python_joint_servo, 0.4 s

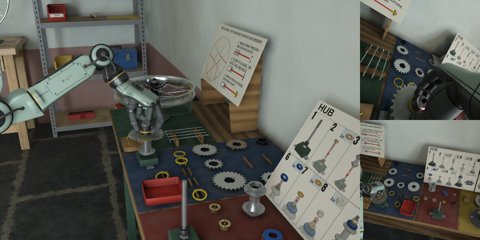R joints -25 -11 126 -26 -87 39, 465 90 121, 1 -3 -100, 94 -35 1, 34, tips 19 28 149, 31 82 150, 8 81 150, -14 52 67. Torso joints 755. Base. Camera 402 -979 586, 15 91 -38, 99 -16 -1
arm.servo_j([-0.430, -0.185, 2.191, -0.462, -1.521, 0.683])
arm.gripper.move(0.034)
arm.move_thumb(0.019, 0.028, 0.149)
arm.move_index(0.031, 0.082, 0.150)
arm.move_middle(0.008, 0.081, 0.150)
arm.move_ring(-0.014, 0.052, 0.067)
torso.move(0.755)
base.move(0.000, 0.000, 0.000)

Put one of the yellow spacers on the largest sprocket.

arm.gripper.move(0.038)
arm.move_thumb(0.019, 0.027, 0.149)
arm.move_index(0.031, 0.085, 0.150)
arm.move_middle(0.008, 0.083, 0.150)
arm.move_ring(-0.014, 0.051, 0.068)
